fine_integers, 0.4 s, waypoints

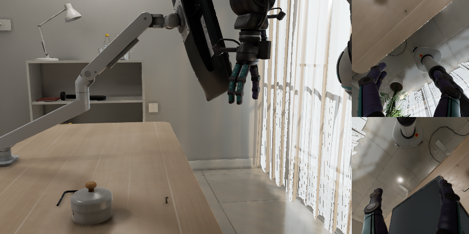R 326 2 1076, 0 0 -100, 0 100 0, 83, tips 0 -50 96, 8 49 97, -8 49 97. L 218 275 988, 3 1 -100, 5 -100 -1, 74, tips 0 43 96, 8 -42 97, -8 -42 97. Camera -63 829 1055, 62 -77 -17, -78 -63 -1
32586,151,107630,-10,31401,8,8320,0,-4983,9610,760,4898,9687,-760,4898,9687,21784,27496,98782,-31328,-716,-502,7371,0,4298,9634,760,-4203,9707,-760,-4203,9707

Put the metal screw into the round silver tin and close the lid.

32597,156,107628,-9,31401,6,8320,0,-4982,9610,760,4898,9687,-760,4898,9687,28860,32786,95692,-30803,-3082,-2298,4595,0,3103,9639,760,-2475,9706,-760,-2475,9706
